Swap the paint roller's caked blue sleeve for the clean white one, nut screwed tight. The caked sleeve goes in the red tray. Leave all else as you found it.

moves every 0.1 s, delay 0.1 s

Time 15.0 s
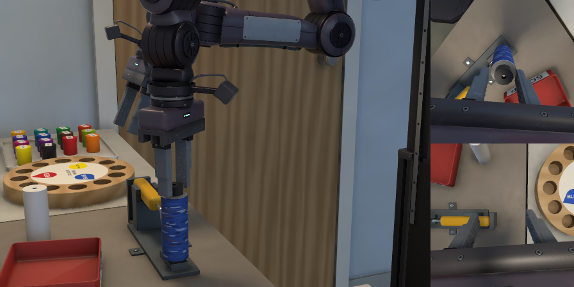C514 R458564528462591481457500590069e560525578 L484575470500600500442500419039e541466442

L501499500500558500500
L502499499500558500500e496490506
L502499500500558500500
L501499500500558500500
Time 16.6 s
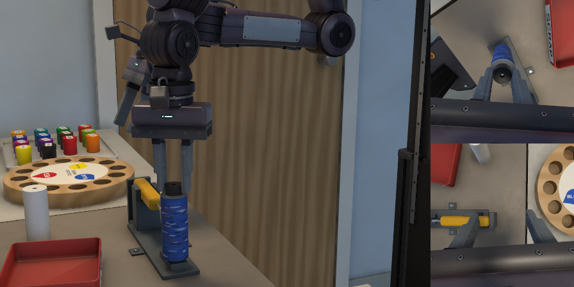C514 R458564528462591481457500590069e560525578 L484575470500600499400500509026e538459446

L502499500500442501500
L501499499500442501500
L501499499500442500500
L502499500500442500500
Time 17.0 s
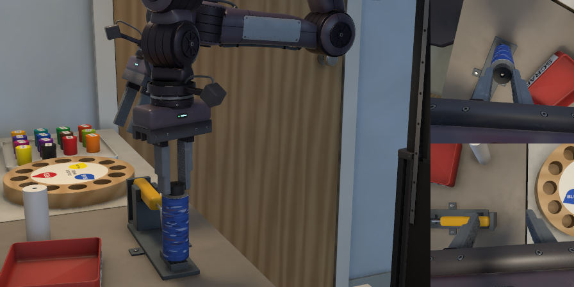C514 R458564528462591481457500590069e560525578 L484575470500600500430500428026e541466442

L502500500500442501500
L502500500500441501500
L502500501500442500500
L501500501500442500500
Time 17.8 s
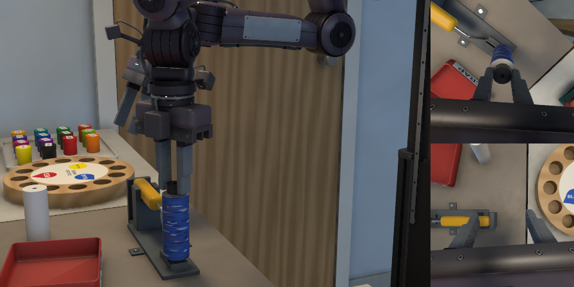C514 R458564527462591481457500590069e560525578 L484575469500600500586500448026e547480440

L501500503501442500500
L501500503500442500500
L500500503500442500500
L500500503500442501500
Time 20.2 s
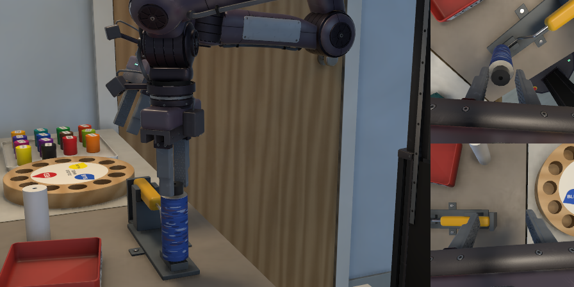C514 R458564528462591481457500590069e560525578 L484575470500600499549500587039e551490443

L501499500500558500500
L501499500500558500500e493485497
L502499500500558500500
L502499500500558500500
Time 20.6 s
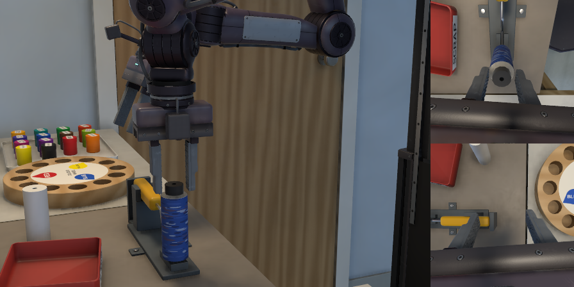C514 R458564528462591481457500590069e560525578 L484575470500600499599500516039e548485441

L501499500500558500500
L501498500500558500500
L501499500500558500500
L502499500500558500500
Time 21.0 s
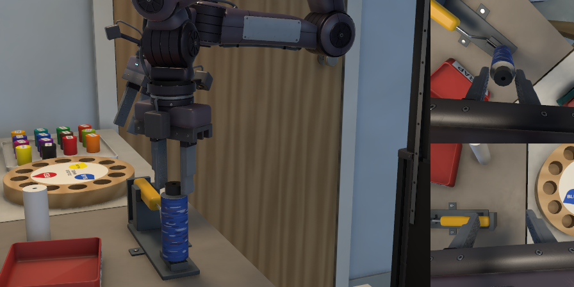C514 R458564528462591481457500590069e560525578 L484575470500600499574500433039e546479440

L502499500500559500500
L502499500500558500500
L501499500500558500500
L501499500500558500500
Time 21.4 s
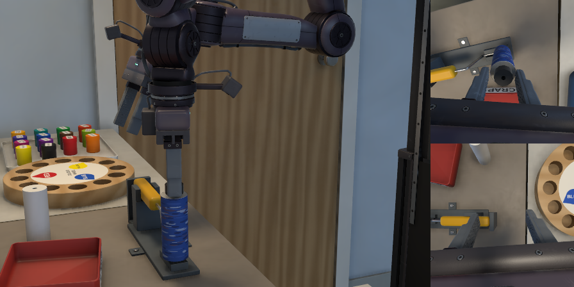C514 R458564528462591481457500590069e560525578 L484575470500600500494500400039e544474440

L501499500500558500500
L502499500500558500500
L502499500500558499500
L501499500500558499500
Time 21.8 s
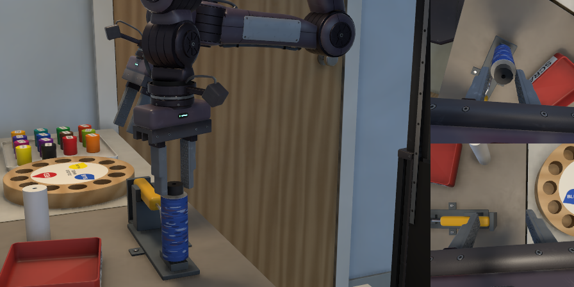C514 R458564528462591481457500590069e560525578 L484575470500600500418500443039e541467441

L501499500500558500500e492481510
L502499500500558500500
L502499500500558500500
L501499500500554500461
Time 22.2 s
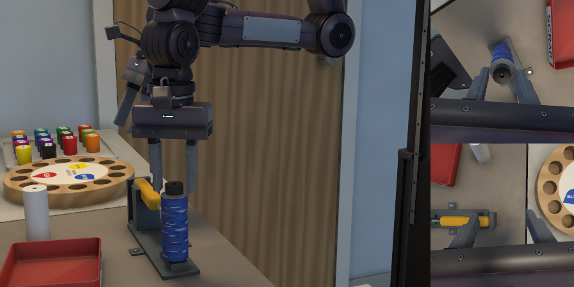C514 R458564528462591481457500590069e560525578 L484575470500600499404500528039e538459445

L501499499500533500500
hold
L502499500501501500500
hold
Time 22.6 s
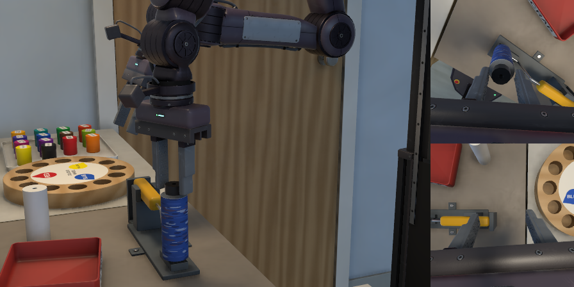C514 R458564528462591481457500590069e560525578 L484575470500600499423500564031e536454448

hold
L501499501500496500500
L501499501500475501500
L501499501500453501500
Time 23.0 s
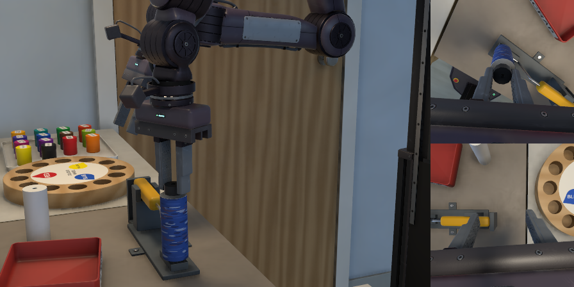C514 R458564528462591481457500590069e560525578 L484575470500600499419501558026e536454448

L501499500500443501500
L501500500501441501500
L501500500501442501500
L501499500500442501500
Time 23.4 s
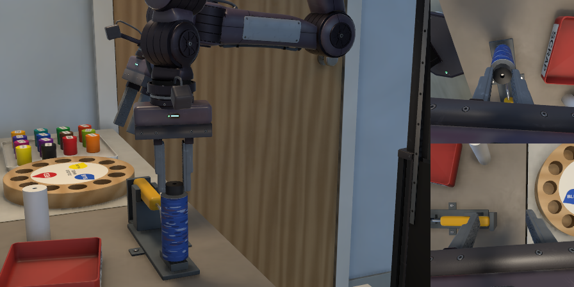C514 R458564528462591481457500590069e560525578 L484575470500600500403500476026e539461444

L501499500500441500500
L501499500500441501500
L502500500500442501500
L502500500500442501500
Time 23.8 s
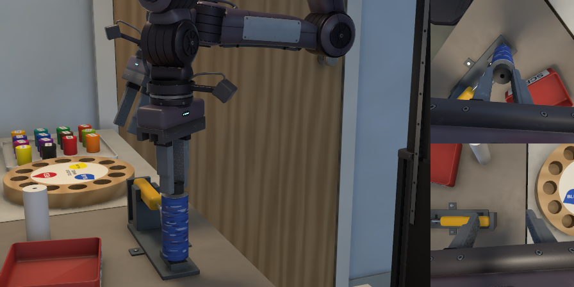C514 R458564528462591481457500590069e560525578 L484574470500600500458500409026e542469441

L502500500500442500500
L501500501500442500500
L501500501499442500500
L501500502499442500500
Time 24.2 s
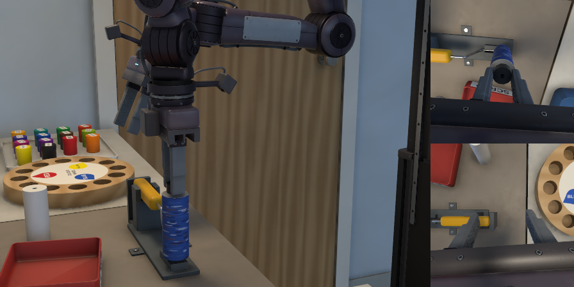C514 R458564527462591481457500590069e560525578 L484574470500600500545500411026e545476439

L501500502500442500500
L501500502500442500500
L501500503500442500500
L501500503500442500500
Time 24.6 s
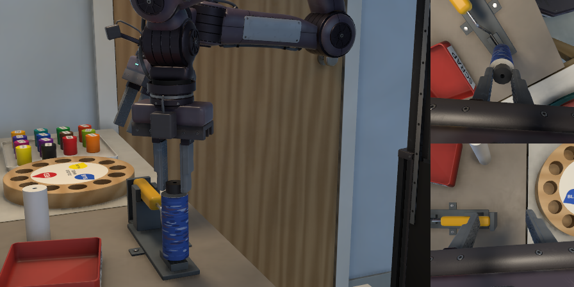C514 R458564527462591482457500590069e560525578 L484574469500600500598500480026e547482440

L501500503500442500500
L501500503500442500500
L500500503500442501500
L500500503500442501500
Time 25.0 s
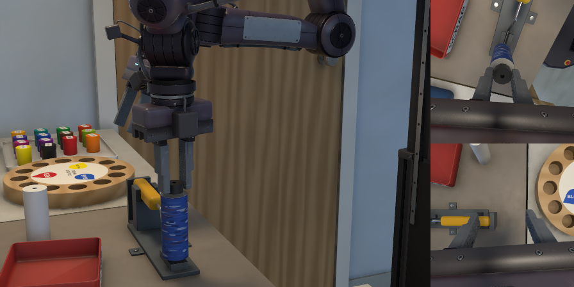C514 R458564527462591481457500590069e560525578 L484574469500600500577500564026e550487441

L500500503500443500500
L500500503500442500500
L500500502500442501500
L500500502499442501500e502506506
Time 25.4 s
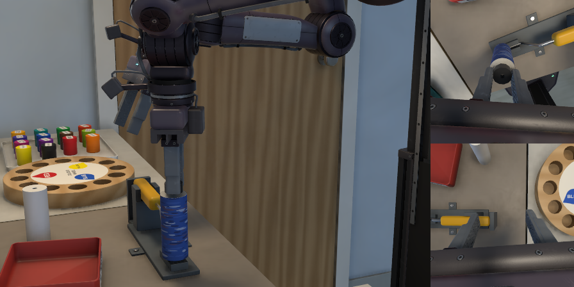C514 R458564528462591481457500590069e560525578 L484574470500600500498500600026e552492443

L500500502499442500500
L500500501500446500513
L501500501500466501500
hold
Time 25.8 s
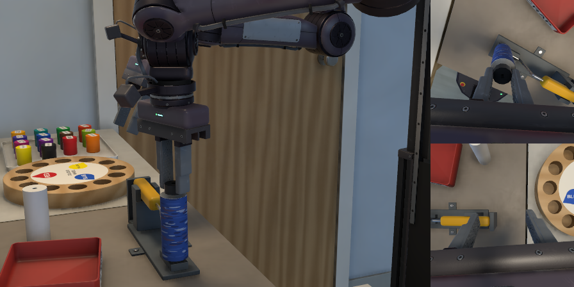C514 R458564528462591481457500590069e560525578 L484574470500600501426500567026e553496446

L501499501499499500500
hold
hold
L501499500
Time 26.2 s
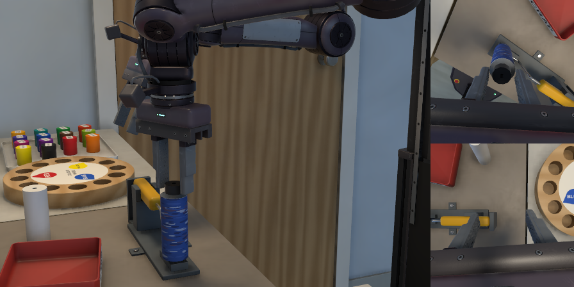C514 R458564528462591481457500590069e560525578 L484575470500600500423500564039e554496446

hold
hold
L501499500500524500500
L501499500500549500500
L502499499500557500500
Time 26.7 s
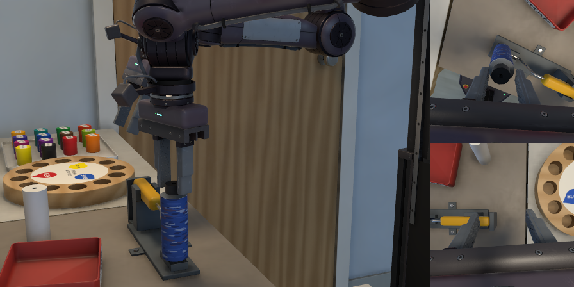C514 R458564528462591481457500590069e560525578 L484574470500600500442500582039e553496446

L502499500500557500500
L501499500500557500500
L502499500500558500500
L502499500500557500500
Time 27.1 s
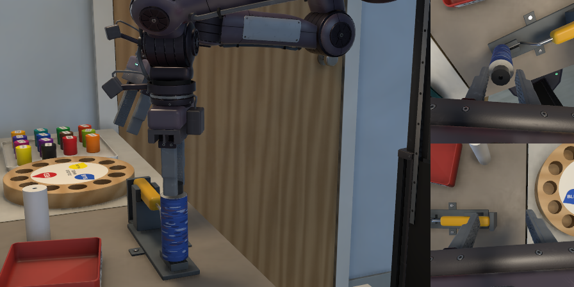C514 R458564528462591481457500590069e560525578 L484574470500600500526500596039e551492443

L501499500500557500500
L501499500500558500500
L501499500500557500500
L502499500500557500500
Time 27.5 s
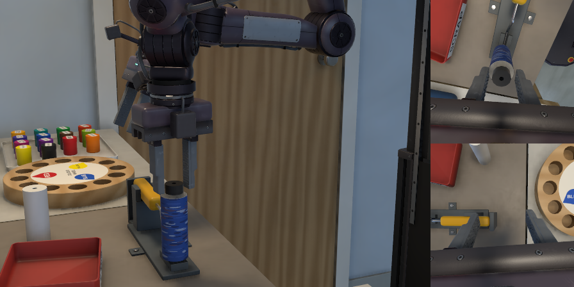C514 R458564528462591481457500590069e560525578 L484575470500600500592500540039e550487442

L502499500500557500500e492485498
L502499499500557500500
L501499500500557500500
L501499500500558500500
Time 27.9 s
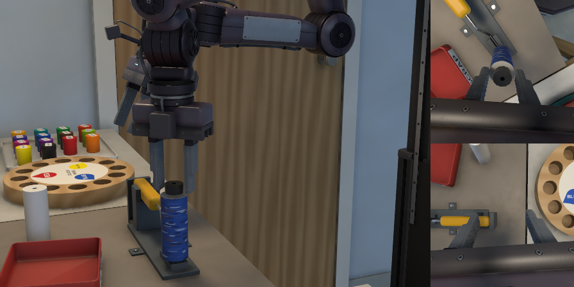C514 R458564528462591481457500590069e560525578 L484575470500600500589500455039e547481440

L501499500500558500500
L502499500500557500500
L502499501500557500500
L501499501500557500500
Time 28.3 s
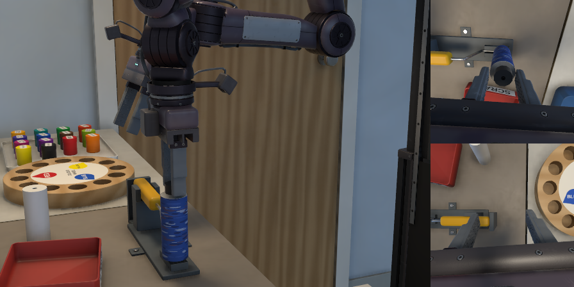C514 R458564528462591481457500590069e560525578 L484575470500600499522499402039e545475440

L501499500500557500500
L502499500500557500500
L502499500500557500500
L501499500500557500500
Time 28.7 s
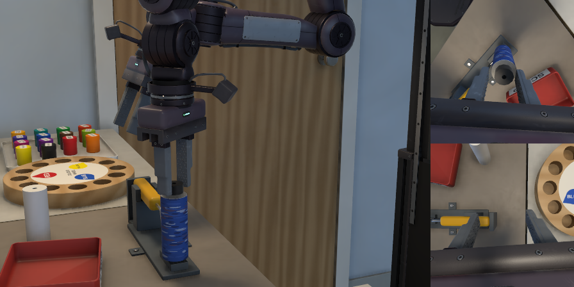C514 R458564528462591481457500590069e560525578 L484575470500600499438499421039e542469441

L501499500500557500500
L501499500500557500500
L502499500500558499500
L502499499500557499500
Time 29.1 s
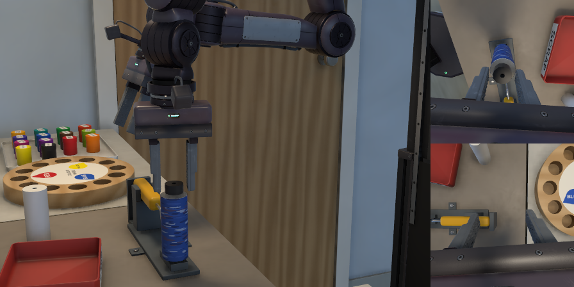C514 R458564528462591481457500590069e560525578 L484575470500600499400500498039e539462443

L501499500501553500461
L502499500501533500500
hold
hold
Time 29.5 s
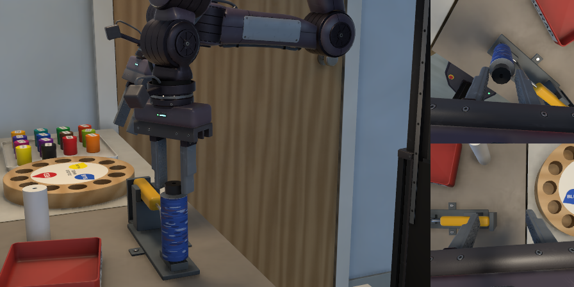C514 R458564528462591481457500590069e560525578 L484574470500600500418500557039e537456447

hold
hold
L501499500
hold
L501499500500496501500
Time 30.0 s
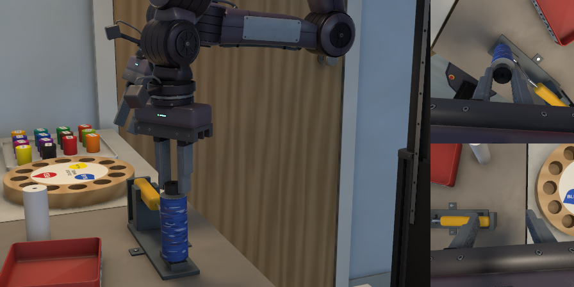C514 R458564528462591481457500590069e560525578 L484575470500600500418500557027e537456447

L501499500500476501500
L501499500500454500500
L501499500500444500500
L501499500500443501500
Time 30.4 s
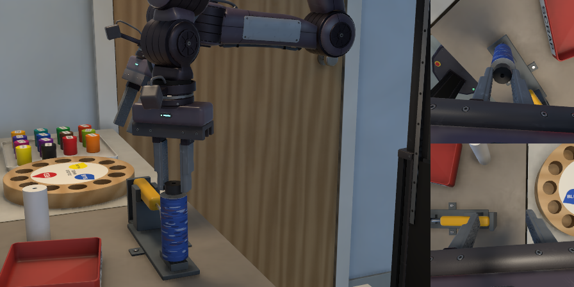C514 R458564528462591481457500590069e560525578 L484574470500600500403500523027e538459445

L502499499500443501500
L502499500500443500500
L501499500500443500500
L501499500500443501500
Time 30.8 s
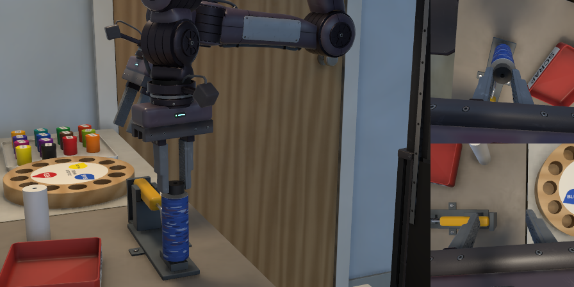C514 R458564528462591481457500590069e560525578 L484574470500600500420500439027e541466441

L502499500500443501500
L502500500500443500500
L502500500500442500500
L502500501500442500500
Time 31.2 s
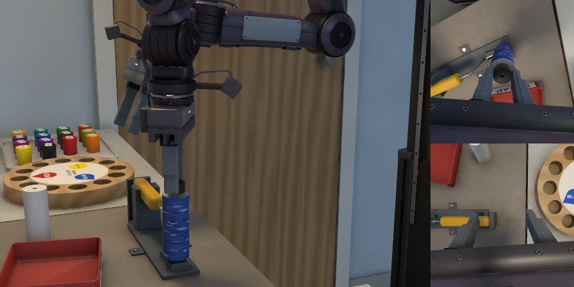C514 R458564528462591481457500590069e560525578 L484574470500600500496500400027e544473439

L501500501500443500500
L501500502500443499500
L501500502500443499500
L501500503500443500500
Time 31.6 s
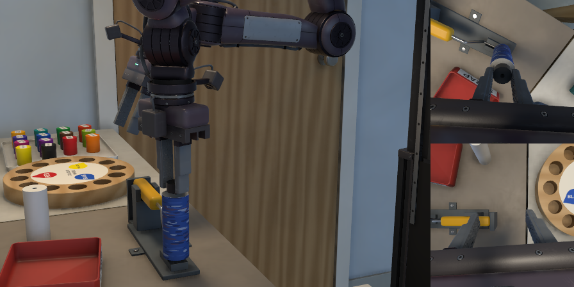C514 R458564527462591481457500590069e560525578 L484574470500600500575500434027e547480439

L501500503500443500500e502509505
L501500504500443500500
L501500504500443500500
L500500504500443500500
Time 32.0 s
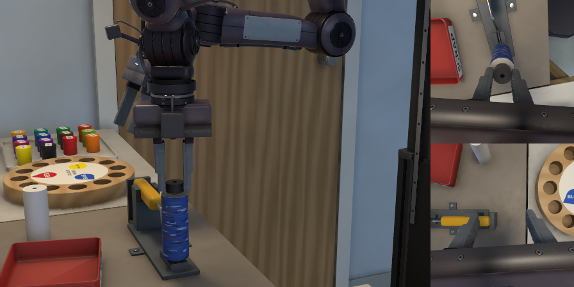C514 R458564527462591481457500590069e560525578 L484574469500600500599500516027e549484440

L500500504500443501500
L500500504500442501500
L500500503500442501500
L499500503500443501500
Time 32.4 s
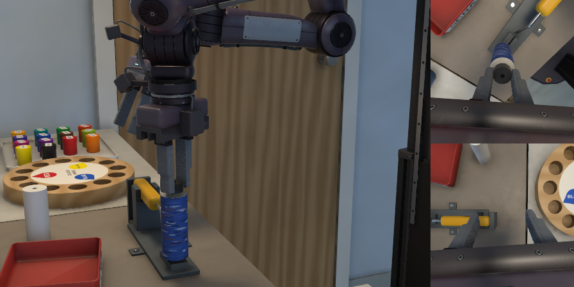C514 R458564527462591482457500590069e560525578 L485574469501600500550500587026e551490442

L499500503500443501500
L499500502500443501500
L500498502499443501500
L500497501499447501500
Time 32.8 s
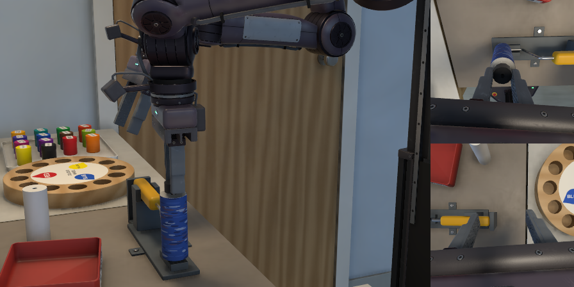C514 R458564528462591481457500590069e560525578 L484574470500600500465500594026e553494445

L500495501500467501500e498499501
L501494501500489500500e496493497
L502495500
hold
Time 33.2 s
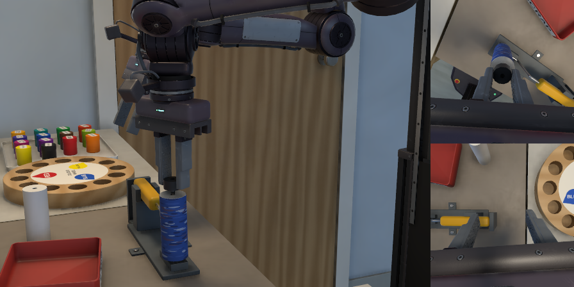C514 R458564528462591481457500590069e560525578 L484573470500600499423500564026e553495446

hold
L501497500501501501500e497495497
L501495500500503501500e496491494
L503493497500504500500e496488492
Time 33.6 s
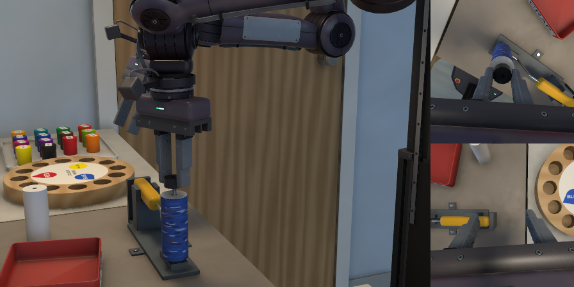C514 R458564528462591481457500590069e560525578 L484572470500600500424500564026e553494445

L506493494500505500500e498487488
R504500496500499500500 L512494485500506500500e505490481
R507500491500497500500 L517495476500506500500e512492476
R512500482501495500500 L522496467501506500500e517488469
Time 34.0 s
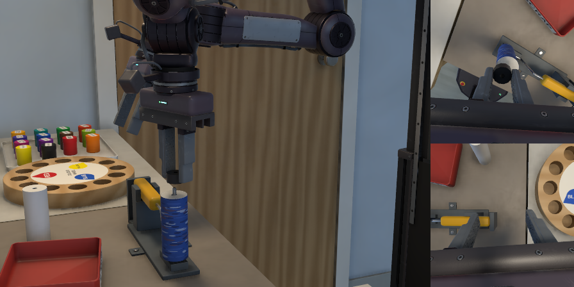C514 R458564527462591481456500590069e560525579 L486569467500600499429500570026e553490438

R517501472501492499500 L526497461501507500500e520481464
R522502464500488499500 L528498459500507500500e522477464
R526503457500486500500 L529497459500507500500e521475468
R527503455500486500500 L529497459500507499500e521473472
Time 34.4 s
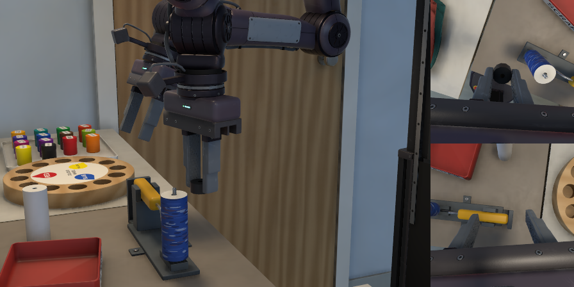C514 R465565515466591477445500584069e558525580 L496568450499600500436500577026e562482423

R526503456500486500500 L527497460500507499500e524480477
R527503456500486500500 L524498464500506500500e525489482
R527503456499486500500 L521498470500505500500
R525505457499486500500 L515498479500504500500
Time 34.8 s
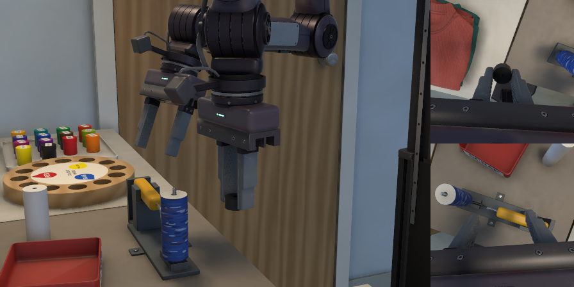C514 R476567495471591471429499570069e551526579 L507568432500600500445500583026e573473411

R522508459499488500500 L509499488
R515514466498491500500 L504499495499501500500
R507520473499493500500
R501525480499496500500
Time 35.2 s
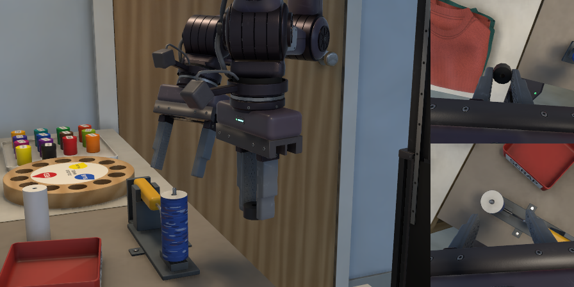C514 R485571476477591465417500556069e546526572 L512567425500600500448500585026e579472408

R496527486
R495524491 L501499502
R496518494
R498512497
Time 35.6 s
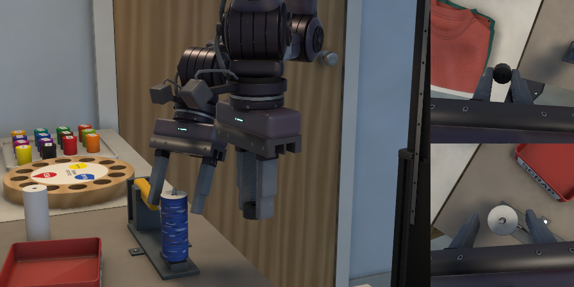C514 R484583468478591464415500553069e542526567 L512567425500600500448500586026e579472408

R499506499
hold
R500500501
hold
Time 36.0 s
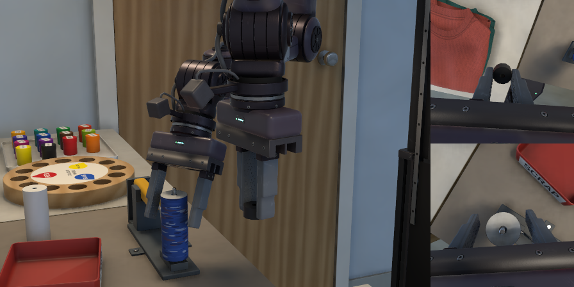C514 R483586467478591464415500553069e541526565 L512567425500600500448500586026e579472408

hold
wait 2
R500499503 L500499502
L499499503
hold
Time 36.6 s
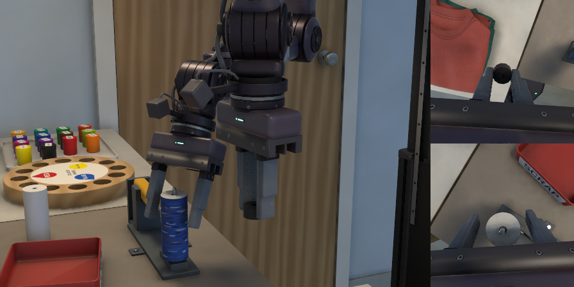C514 R483587467478591464415500553069e541526565 L512567425500600500448500586026e579472408

R500499502
hold
hold
R500500501
hold
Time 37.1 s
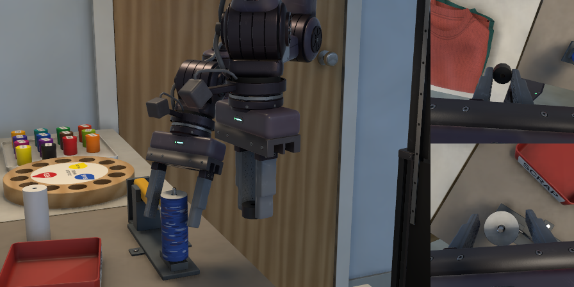C514 R483586468478591464415500553069e541526565 L511567426500600500448500586026e578472408

hold
R500499501500500500466
hold
hold
hold
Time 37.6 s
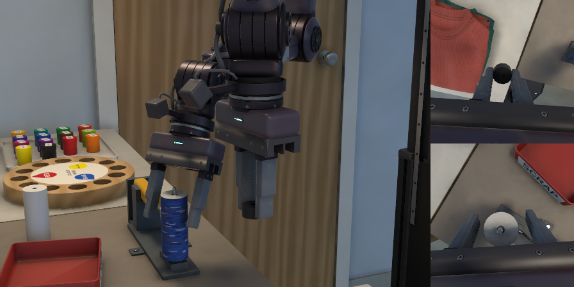C514 R482587467478591464415500553069e541526565 L511567426500600500448500586026e578472408

hold
hold
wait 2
R500499501500500500495
R500496501
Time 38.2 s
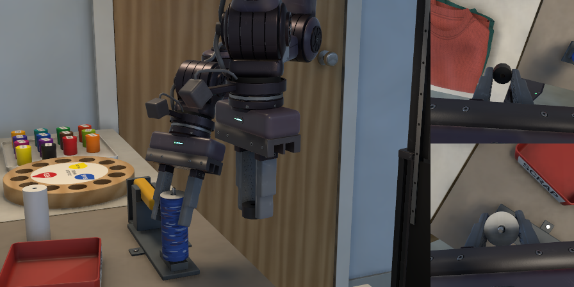C514 R482587467478591464415500553039e541526565 L511567426500600500448500586026e578472408

R500491501
R501482502
R501471502
R500459501
